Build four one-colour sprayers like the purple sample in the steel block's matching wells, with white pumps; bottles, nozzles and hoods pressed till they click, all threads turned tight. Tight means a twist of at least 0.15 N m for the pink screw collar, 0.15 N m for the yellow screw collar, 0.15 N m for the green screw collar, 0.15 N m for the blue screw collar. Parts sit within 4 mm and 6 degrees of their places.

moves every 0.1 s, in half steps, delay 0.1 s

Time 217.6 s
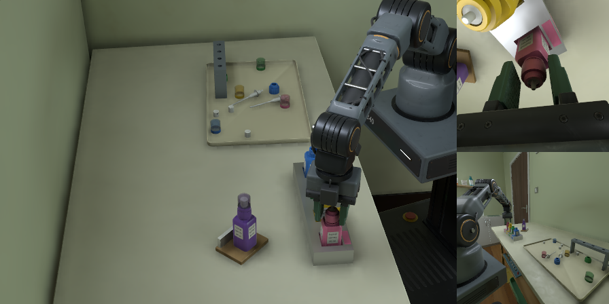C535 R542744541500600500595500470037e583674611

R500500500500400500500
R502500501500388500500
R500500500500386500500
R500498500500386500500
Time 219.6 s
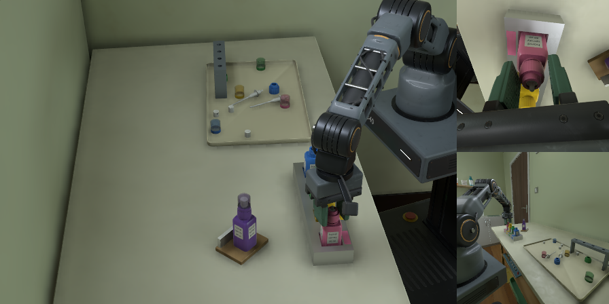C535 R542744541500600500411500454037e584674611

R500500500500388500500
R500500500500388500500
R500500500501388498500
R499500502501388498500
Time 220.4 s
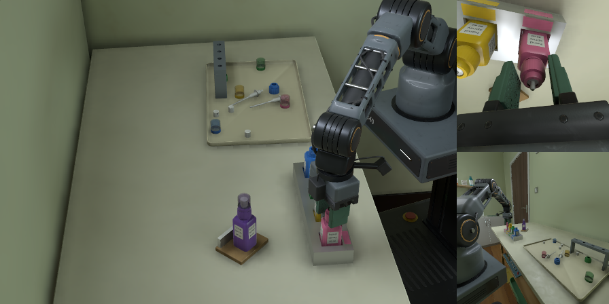C535 R542744541500600500553500415037e584674611

hold
hold
R500500500500500500483
hold
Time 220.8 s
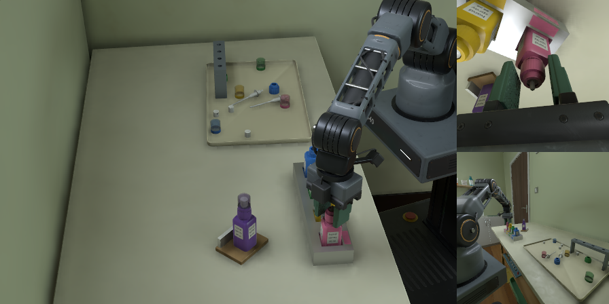C535 R542744541500600500568500427037e584673611

hold
hold
hold
hold
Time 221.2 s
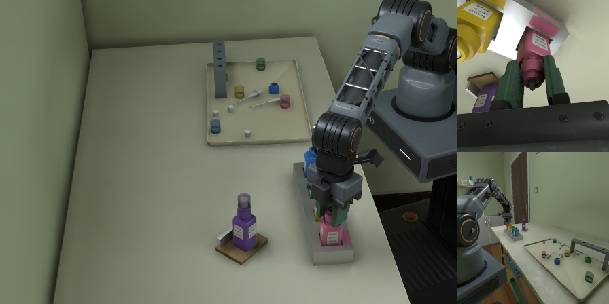C535 R542744541500600500568500427027e584673611

R500500500500500500492
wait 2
R500500500500546500500
R500500500500590500500
R500500500500610500500
R500500500500610500500
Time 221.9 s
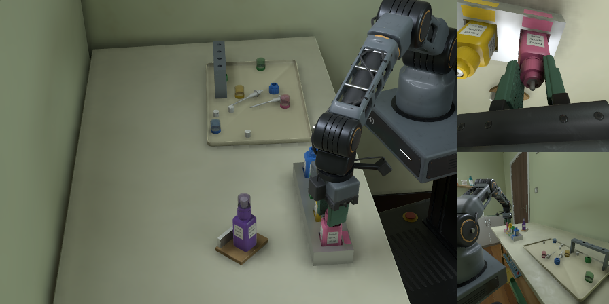C535 R542744541500600500533500406027e584674611

R500500500499612502500
R500500500499612502500
R501500498499610502500
R501500498499610502500
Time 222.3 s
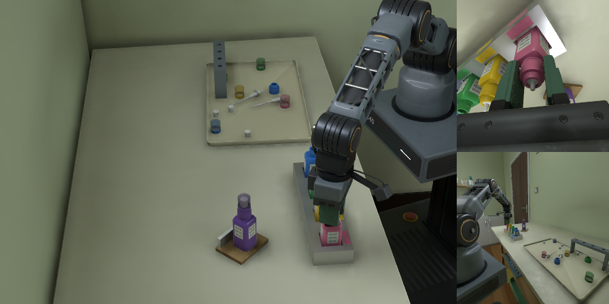C535 R542744541500600501454501411027e584673611

R499500498499610502500
R499500498498612501500
R499500498498612501500
R499500498499612502500
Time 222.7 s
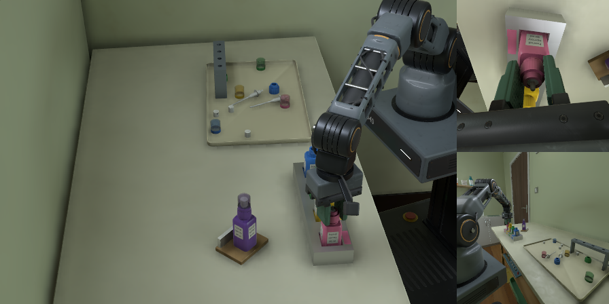C535 R542744541500600500404500472027e584674611

R499500498499610502500
R499500498499610502500
R497500497499610502500
R497500497499612502500
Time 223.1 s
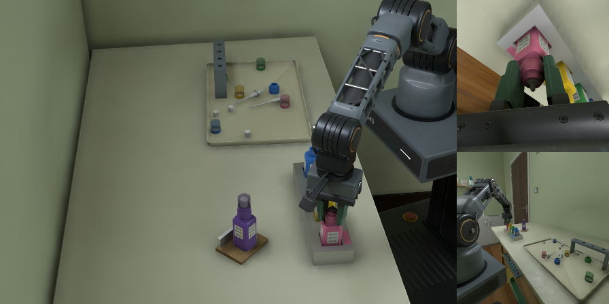C535 R542744541501600500413500549027e584673611

R497500497499612502500
R497500497499612502500
R497500497499610502500
R496500499501610502500
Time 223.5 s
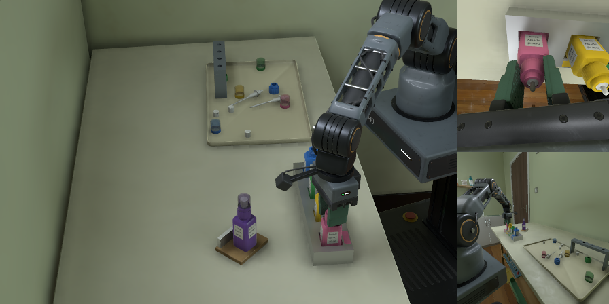C535 R542744541501600500476500597027e584673611

R496500499501612502500
R498500499499606502500
R501500498500568500500
hold
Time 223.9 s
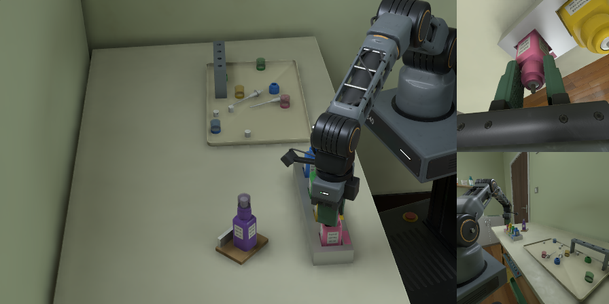C535 R541744541500600500548500588027e583674611

hold
hold
R501500498499502502511
hold
hold
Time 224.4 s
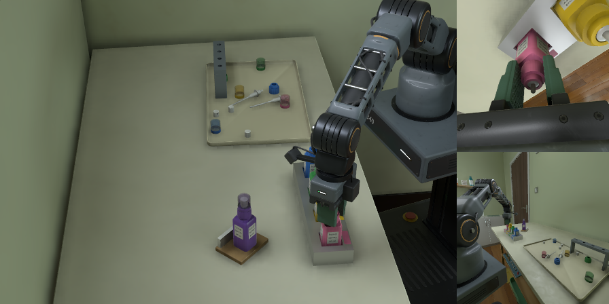C535 R542744541500600501553500585027e583674611

hold
hold
hold
R500500500
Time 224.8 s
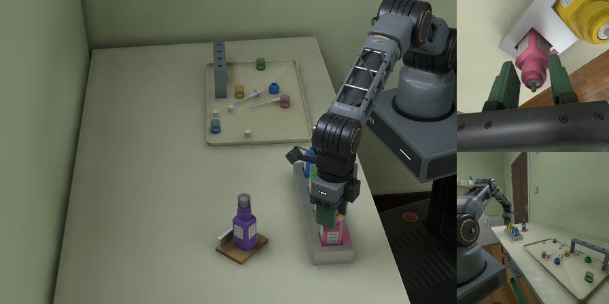C535 R542744541500600500553500585038e584674611

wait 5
R498500501
hold
hold
hold
